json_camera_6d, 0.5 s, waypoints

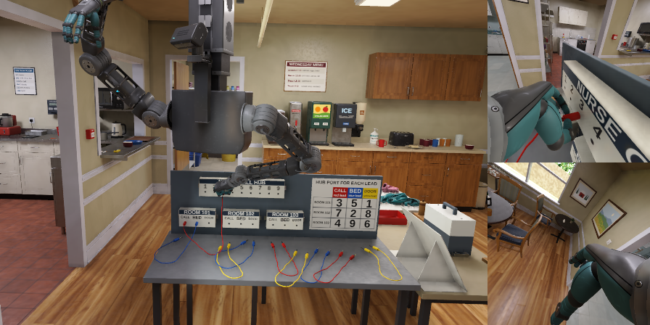R -501 -386 1154, -3 98 19, -26 18 -95, 96, tips 15 -12 123, 21 106 124, 4 106 125, -13 107 122. L -111 173 1959, 1 66 75, 100 5 -6, 3, tips 15 -35 106, 19 -60 108, 6 -45 63, -10 -43 56. Base. Camera 812, 3 -98 -19
{"right": {"position": [-0.501, -0.386, 1.154], "rotation": [0.966, 0.073, -0.247, -0.256, 0.180, -0.950], "gripper": 0.096, "thumb": [0.015, -0.012, 0.123], "index": [0.021, 0.106, 0.124], "middle": [0.004, 0.106, 0.125], "ring": [-0.013, 0.107, 0.122]}, "left": {"position": [-0.111, 0.173, 1.959], "rotation": [0.074, -0.749, 0.658, 0.997, 0.047, -0.058], "gripper": 0.003, "thumb": [0.015, -0.035, 0.106], "index": [0.019, -0.060, 0.108], "middle": [0.006, -0.045, 0.063], "ring": [-0.010, -0.043, 0.056]}, "base": [0.000, 0.000, 0.000]}

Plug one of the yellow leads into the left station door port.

{"right": {"position": [-0.501, -0.386, 1.154], "rotation": [0.966, 0.073, -0.246, -0.256, 0.180, -0.950], "gripper": 0.096, "thumb": [0.015, -0.012, 0.123], "index": [0.021, 0.106, 0.124], "middle": [0.004, 0.106, 0.125], "ring": [-0.013, 0.107, 0.122]}, "left": {"position": [-0.111, 0.175, 1.958], "rotation": [0.076, -0.747, 0.660, 0.997, 0.048, -0.061], "gripper": 0.010, "thumb": [0.015, -0.029, 0.106], "index": [0.018, -0.065, 0.108], "middle": [0.006, -0.043, 0.068], "ring": [-0.010, -0.041, 0.061]}, "base": [0.000, 0.000, 0.000]}
